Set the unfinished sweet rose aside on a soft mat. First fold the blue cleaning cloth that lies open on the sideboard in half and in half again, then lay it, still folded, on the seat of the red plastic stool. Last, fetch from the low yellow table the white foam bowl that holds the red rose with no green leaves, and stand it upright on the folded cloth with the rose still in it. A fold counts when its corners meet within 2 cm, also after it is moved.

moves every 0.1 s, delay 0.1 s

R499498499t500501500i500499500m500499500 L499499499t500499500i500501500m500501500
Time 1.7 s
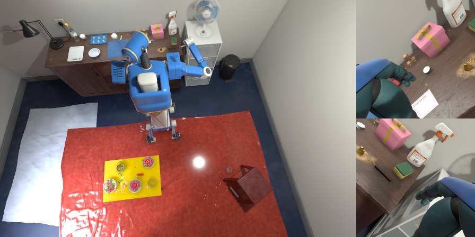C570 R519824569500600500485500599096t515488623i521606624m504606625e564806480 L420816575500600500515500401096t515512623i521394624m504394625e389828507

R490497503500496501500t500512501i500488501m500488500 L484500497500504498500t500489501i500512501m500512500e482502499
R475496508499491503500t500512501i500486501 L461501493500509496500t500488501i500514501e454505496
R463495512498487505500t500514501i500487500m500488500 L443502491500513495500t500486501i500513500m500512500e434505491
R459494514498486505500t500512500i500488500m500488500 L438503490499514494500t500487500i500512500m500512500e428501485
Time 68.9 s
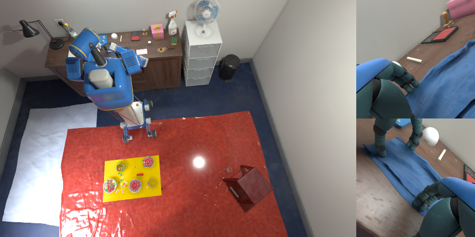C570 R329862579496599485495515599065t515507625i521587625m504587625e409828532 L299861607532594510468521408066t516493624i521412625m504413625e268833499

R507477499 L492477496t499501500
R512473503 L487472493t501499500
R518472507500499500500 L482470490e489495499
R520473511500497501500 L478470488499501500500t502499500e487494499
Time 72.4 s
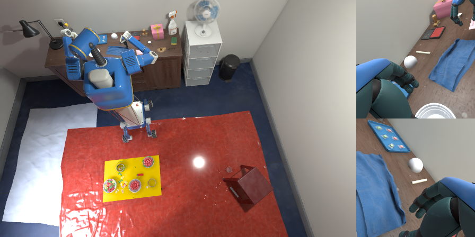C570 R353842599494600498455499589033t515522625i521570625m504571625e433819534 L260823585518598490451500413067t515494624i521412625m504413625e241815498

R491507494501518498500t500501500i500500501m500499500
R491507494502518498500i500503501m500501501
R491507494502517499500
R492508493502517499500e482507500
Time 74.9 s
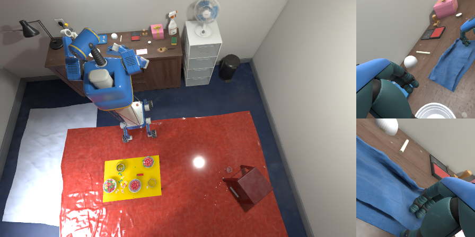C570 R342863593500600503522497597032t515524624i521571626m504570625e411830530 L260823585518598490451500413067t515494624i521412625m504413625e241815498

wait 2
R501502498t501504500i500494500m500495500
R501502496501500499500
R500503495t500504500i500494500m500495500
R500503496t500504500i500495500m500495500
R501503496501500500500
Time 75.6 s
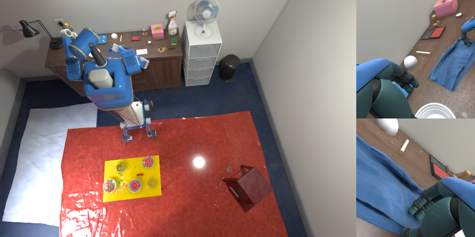C570 R342863592501600504522496597023t515527624i521565626m504566625e411831529 L260823585518598490451500413067t515494624i521412625m504413625e241815498

R501502497t501503501
Rt501504499i500495498m500498499
Rt502516495i499486495m500493497
Rt503525490i499481493m500490496
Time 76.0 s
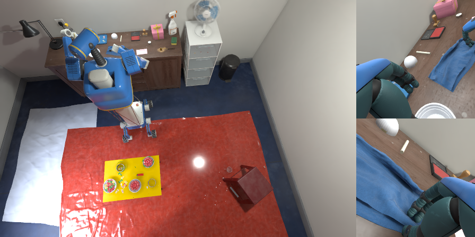C570 R342863591501600504522496597015t515531624i521561625m504562625e411831529 L260823585518598490451500413067t515494624i521412625m504413625e241815498

Rt502516494i499489496m500493498
R501500499t501508497i500493498m500498500
Rt501504499i500496499m500501501
Rt501501500i500497500m500501501
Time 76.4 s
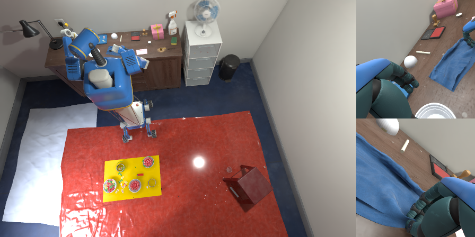C570 R342864591501600504522495597000t515541621i521554623m504554623e411831529 L260823585518598490451500413067t515494624i521412625m504413625e241815498

R501499499t501498501i500499500m500501501
R501497499t500497502i500500501
R501494499t500497501m500501501
R501490498t500497501
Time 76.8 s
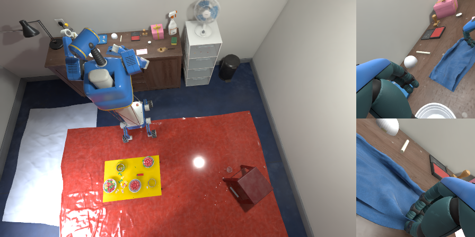C570 R342863591501600504522496597002t515538623i521554624m504555624e411831529 L260823585518598490451500413067t515494624i521412625m504413625e241815498

R501485497
R500481496
R500482497t500499501i500501501
Rt500496501i500508501m500506501
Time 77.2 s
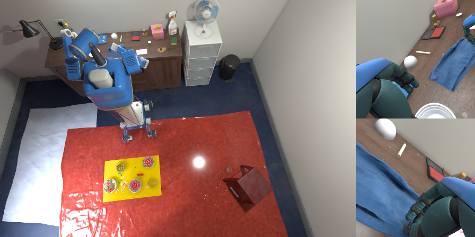C570 R342857590501600504522495597005t515535624i521554625m504556625e410830530 L260823585518598490451500413067t515494624i521412625m504413625e241815498

hold
R501499499i500506500
hold
R501498499500499500500t500495500i500505500m500505500
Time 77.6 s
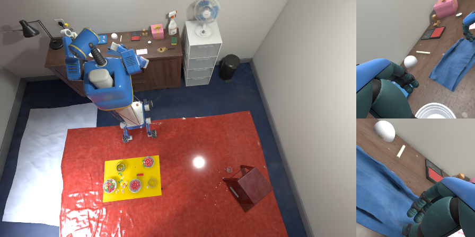C570 R342856590501600504522496597015t515532624i521561626m504562626e410830530 L260823585518598490451500413067t515494624i521412625m504413625e241815498

R502493501500493500500t500483500i500517500m500516500
R502487504499486500500t500475500i500525500m500524500
R503484506498482500500m500518500
R503484505498481500500m500511500
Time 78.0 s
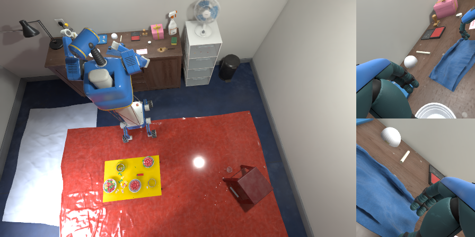C570 R342852592501600503506497600059t515510625i521584626m504584626e414828532 L260823585518598490451500413067t515494624i521412625m504413625e241815498

R503485505498481501500e517488509
R503486505498482501500
R503487506498482501500
R503488506499481501500
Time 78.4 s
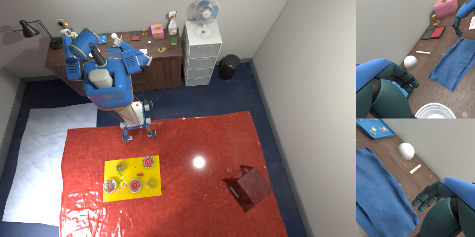C570 R343848594500600500483499598066t515506624i521587626m504588626e420824535 L260823585518598490451500413067t515494624i521412625m504413625e241815498

R504490506499481501500
R505491506499482501500
R504492506499482501500
R504492507499482502500
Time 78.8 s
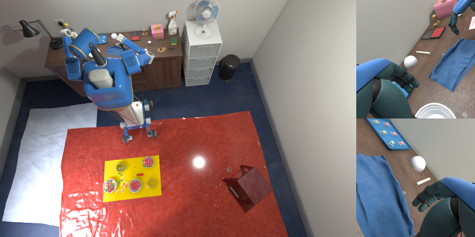C570 R344844596499600499457501590067t515506624i521587626m504588626e425820537 L260823585518598490451500413067t515494624i521412625m504413625e241815498

R504493506499482502500
R505493506499482501500
R505493506499481501500
R504493506499481502500
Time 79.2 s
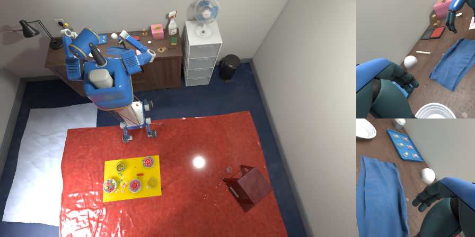C570 R345842599498600497435501576067t515506624i521587626m504588626e429816539 L260823585518598490451500413067t515494624i521412625m504413625e241815498

R504492507499482502500
R504492507499482501500
R504492506499482501500
R503493505500483501500
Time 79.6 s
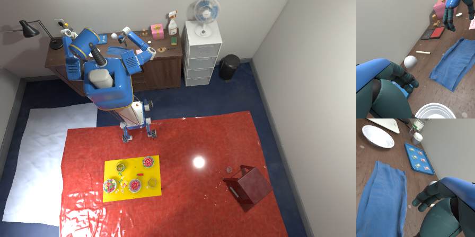C570 R346839602497600495417501555067t515506624i521587626m504588626e430811542 L260823585518598490451500413067t515494624i521412625m504413625e241815498

R503495503500489501500
R501497501
R501498499
R501498499500500500500
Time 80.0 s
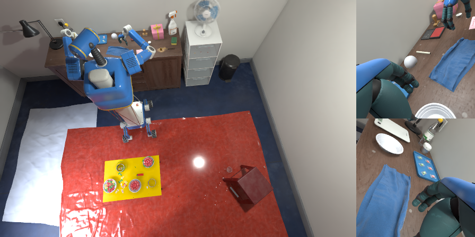C570 R347838604497600494410500544067t515506624i521587626m504588626e430809544 L260823585518598490451500413067t515494624i521412625m504413625e241815498

hold
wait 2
R483510500502493500500
R466520500503487500500
R457525500503484499500
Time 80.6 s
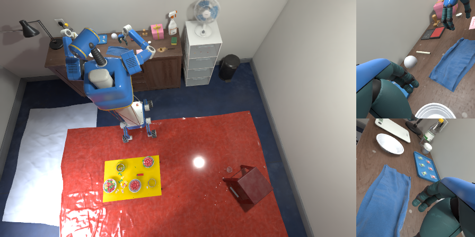C570 R345839604497600495409499541067t515506624i521587626m504588626e428809544 L260823585518598490451500413067t515494624i521412625m504413625e241815498

R459524501504484499500
R462524501504485500500
R469524500503488500500
R478523500502493500500
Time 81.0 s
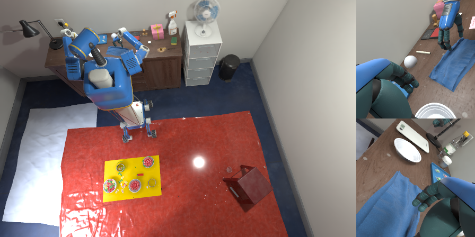C570 R327850605499600499402499519067t515506624i521587626m504588626e412810547 L260823585518598490451500413067t515494624i521412625m504413625e241815498

R484521500
R491518500
R496515500
R500512499
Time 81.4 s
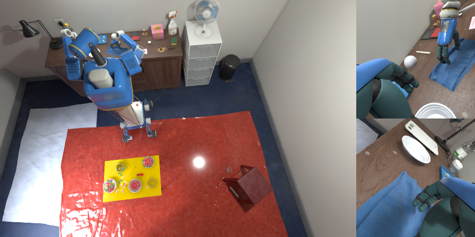C570 R320860605499600500401499513067t515506624i521587626m504588626e403811547 L260823585518598490451500413067t515494624i521412625m504413625e241815498

R501509499
R501504499
hold
hold
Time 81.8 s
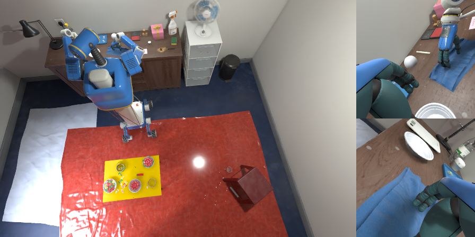C570 R319863605499600500401499513067t515506624i521587626m504587626e402812546 L260823585518598490451500413067t515494624i521412625m504413625e241815498

Rt501501500
hold
Rt500506500i500496500m500495500
hold
Rt500506500i500496500m500495500
Rt500505500i500496500m500495500
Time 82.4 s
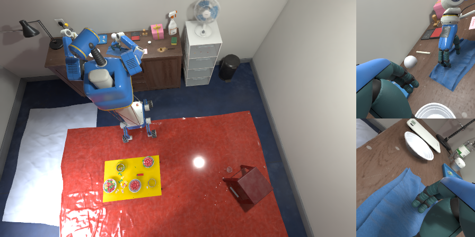C570 R319863605499600500401499513061t515508624i521584626m504584625e402812546 L260823585518598490451500413067t515494624i521412625m504413625e241815498

Rt500505500i500495500m500495500
Rt500505500i500495500m500495500
Rt501505500i500495500m500495500
Rt501505500i500495500m500495500
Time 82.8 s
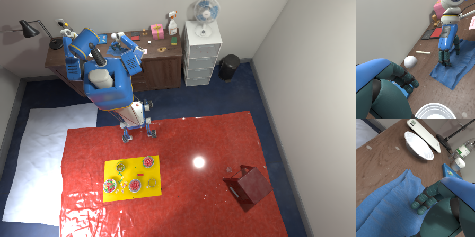C570 R319863605499600500401499513052t515512624i521579626m504578625e401812546 L260823585518598490451500413067t515494624i521412625m504413625e241815498

Ri500494500m500495500
Rt500499500i500494500m500495500
Rt500499500i500494500m500495500
Ri500494500m500495500
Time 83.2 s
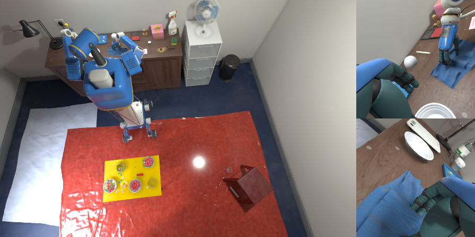C570 R319863605499600500401499513044t515513624i521573626m504572625e401812546 L260823585518598490451500413067t515494624i521412625m504413625e241815498

Ri500494500m500495500
Ri500494500m500495500
Ri500493500m500495500
Ri500493499m500495500
